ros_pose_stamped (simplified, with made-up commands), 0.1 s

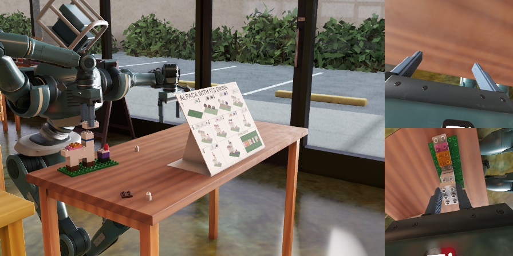R 292 -142 164, 1 0 -100, -99 17 0, 30. L 269 351 91, -1 0 -100, 0 -100 0, 110. Base. Camera 1400 -1108 503, -55 80 -24, 82 57 1
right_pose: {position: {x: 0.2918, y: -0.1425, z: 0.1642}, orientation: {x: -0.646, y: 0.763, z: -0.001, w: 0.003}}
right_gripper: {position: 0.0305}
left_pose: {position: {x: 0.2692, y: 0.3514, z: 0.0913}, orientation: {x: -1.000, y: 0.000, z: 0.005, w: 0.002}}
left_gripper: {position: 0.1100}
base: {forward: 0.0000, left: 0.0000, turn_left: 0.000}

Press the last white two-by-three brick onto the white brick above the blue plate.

right_pose: {position: {x: 0.2912, y: -0.1471, z: 0.1587}, orientation: {x: -0.649, y: 0.761, z: 0.003, w: 0.003}}
right_gripper: {position: 0.0000}
base: {forward: 0.0000, left: 0.0003, turn_left: 0.000}
